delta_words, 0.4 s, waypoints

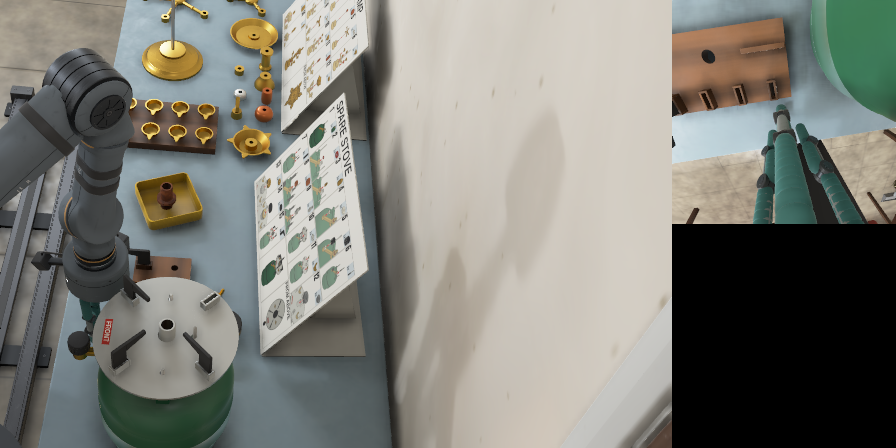R -210 1341 868, 1 100 1, 59 0 -81, 36. Camera 1391, 11 76 65, 99 -15 0

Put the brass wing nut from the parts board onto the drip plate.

R right 1 down 8 close 9
